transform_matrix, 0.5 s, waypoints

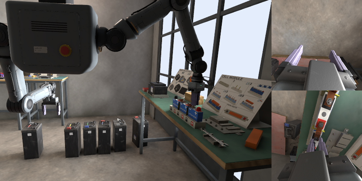R 114 -699 941, 0 0 -100, 59 -81 0, 16. L 455 259 751, 0 0 -100, 0 -100 0, 94. Base. Camera -770 -295 1175, 98 -7 -19, -6 -100 3
right matrix: 0.809 0.588 -0.002 0.114 0.588 -0.809 0.001 -0.699 -0.001 -0.002 -1.000 0.941; gripper: 0.016
left matrix: 1.000 0.000 0.000 0.455 0.000 -1.000 0.001 0.259 0.000 -0.001 -1.000 0.751; gripper: 0.094
base: 0.000 0.000 0.000

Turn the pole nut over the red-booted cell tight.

right matrix: 0.788 0.616 -0.003 0.115 0.616 -0.788 0.002 -0.699 -0.001 -0.003 -1.000 0.932; gripper: 0.000
left matrix: 1.000 0.000 0.000 0.454 0.000 -1.000 0.000 0.259 0.000 0.000 -1.000 0.751
